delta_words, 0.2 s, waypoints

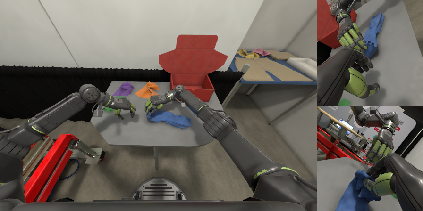R -54 507 398, -56 79 -25, -76 -61 -24, 1, tips 19 44 122, 21 62 127, 4 58 126, -13 51 121, -27 53 109. L -176 483 350, 0 100 0, -93 0 -37, 40, tips 15 -19 124, 21 -75 125, 4 -74 125, -13 -75 122, -28 -77 109. Base. Head 0 48. Camera 1361, 0 74 67, 100 0 0

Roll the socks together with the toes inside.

R left 2 down 3 near 10 tipnear 2 ccw 2 close 1t499520490i499480493m500491496r500501500l500499500 L right 0 open 1t500500500i500500500m500500500l500499500 B500500500
